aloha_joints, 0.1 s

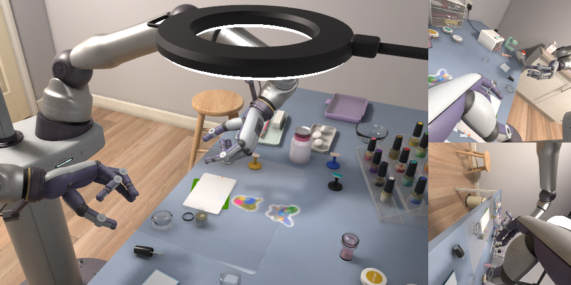R joints -5 42 111 96 42 144, 506 23 124, 74 40 -53, -40 91 13, 60, tips 16 13 137, 26 89 138, 6 90 137, -11 30 88. L joints 23 52 57 30 91 -34, 479 307 117, -65 -60 -46, -75 57 32, 33, tips 16 -13 137, 26 -88 139, 6 -36 98, -11 -31 88. Camera 1043 -270 641, -59 61 -53, 72 69 0
[0.405, 0.906, 0.991, 0.527, 1.587, -0.585, 0.31, 0.016, -0.013, 0.137, 0.026, -0.088, 0.139, 0.006, -0.036, 0.098, -0.011, -0.031, 0.088, -0.090, 0.726, 1.930, 1.682, 0.730, 2.509, 0.57, 0.016, 0.013, 0.137, 0.026, 0.089, 0.138, 0.006, 0.090, 0.137, -0.011, 0.030, 0.088]

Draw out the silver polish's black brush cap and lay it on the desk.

done
